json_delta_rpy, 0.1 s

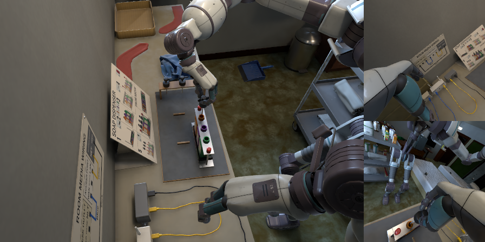R 608 -113 280, 0 0 -100, -75 67 0, 14, tips 21 40 153, 34 74 154, 9 75 154. L 566 414 513, 0 0 -100, -100 0 0, 119, tips 21 13 152, 30 -130 154, 6 -130 154. Base. Camera 686 579 1054, 1 -59 -81, -100 -2 0

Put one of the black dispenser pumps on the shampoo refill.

{"right": {"position": {"x": 0.9, "y": 0.4, "z": -1.0}, "grip": 0.00}}
